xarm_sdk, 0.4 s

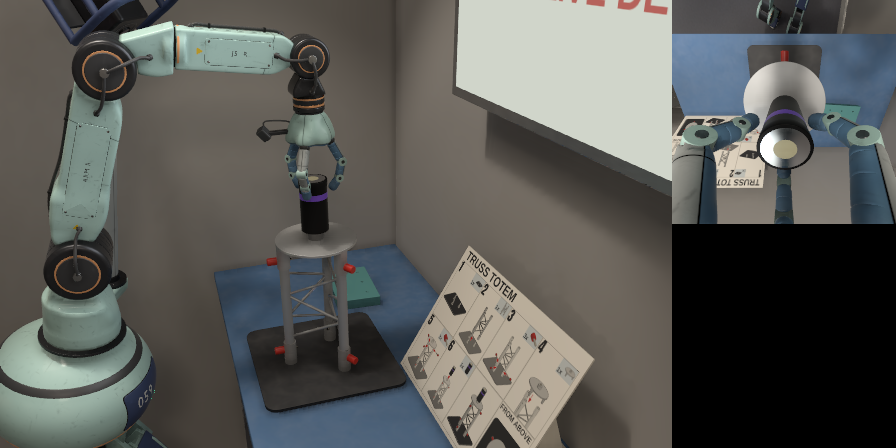R 394 156 414, -1 0 -100, 12 99 0, 64, tips 0 -40 147, 34 19 146, -35 20 147. Base. Camera 616 -1031 858, -14 91 -40, 99 13 -4
arm.set_servo_cartesian([394.1, 156.2, 413.9, -179.8, -0.4, 173.1])
arm.set_gripper_position(380)
arm.move_thumb(0.0, -40.0, 146.7)
arm.move_index(34.3, 19.5, 146.4)
arm.move_middle(-34.6, 20.0, 146.7)
base.move(0.0, 0.0, 0.0)

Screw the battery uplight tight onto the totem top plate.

arm.set_servo_cartesian([394.2, 156.4, 413.8, -180.2, -0.8, 223.6])
arm.set_gripper_position(343)
arm.move_thumb(0.0, -35.0, 146.7)
arm.move_index(30.3, 17.5, 146.4)
arm.move_middle(-30.6, 17.0, 146.7)
base.move(-0.2, -0.1, 0.0)
